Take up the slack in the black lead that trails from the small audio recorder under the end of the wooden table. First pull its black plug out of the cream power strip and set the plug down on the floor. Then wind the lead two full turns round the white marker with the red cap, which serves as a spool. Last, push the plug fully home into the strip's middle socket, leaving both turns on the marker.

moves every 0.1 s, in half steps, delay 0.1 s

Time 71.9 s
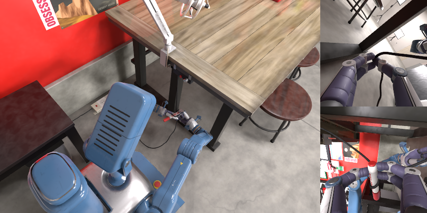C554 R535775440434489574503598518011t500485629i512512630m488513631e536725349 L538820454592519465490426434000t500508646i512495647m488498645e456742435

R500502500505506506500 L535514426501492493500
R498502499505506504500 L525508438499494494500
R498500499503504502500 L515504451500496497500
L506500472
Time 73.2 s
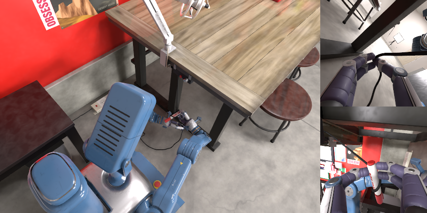C554 R536776441438483576502597523011t500484629i512511631m488514631e536727350 L546823438595514471490427433000t500508646i512495647m488498645e467740428

R497504500502504504500 L511496460500498497500
R499504502504506505500 L510490442500498497500
R498506503505508504500 L507484429500500497500
R498508506506510502500 L502474423
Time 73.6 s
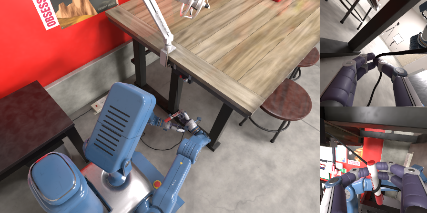C554 R536776442440481577501597525011t500484629i512511631m488514630e536728350 L547822430595512473490427433000t500508646i512495647m488498645e470738425

R500510510507510501500 L496462421497502498500
R501510511508510499500 L485448425496504499500
R500510513508510499500 L473440436497508500500
R497508513509510495500 L465430447496512502500
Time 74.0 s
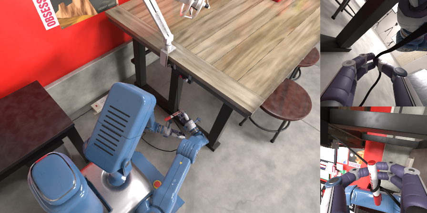C554 R537778444445476580504595531011t500484629i512512631m488513630e536732352 L545813413595511471489426434000t500508646i512495647m488498645e475725415

R499508514509510495500 L459426461495514504500
R499508514509510492500 L452420473495516506500
R500506513507508491500 L449422484495518509500
R500502510506506489500 L454426497495518509500
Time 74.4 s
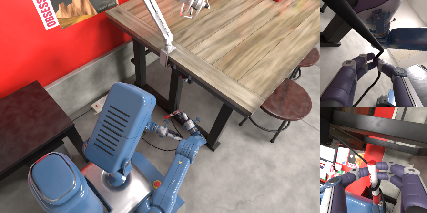C554 R537780447449473582509593537011t500484629i512512631m488513630e535735353 L537801406592514464487424437000t500508646i512495647m488498645e469713414

R499502507505504491500 L459432507495518509500
R499502504502502494500 L470444510497514508500
R498500503502502494500 L479458511498512506500
L487476507
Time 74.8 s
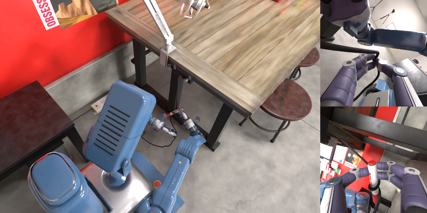C554 R538780449450473582516591539011t500484629i512512631m488513630e535736354 L528788406586518453485421441000t500508646i512495647m488498645e452701416

R498498499
hold
hold
hold
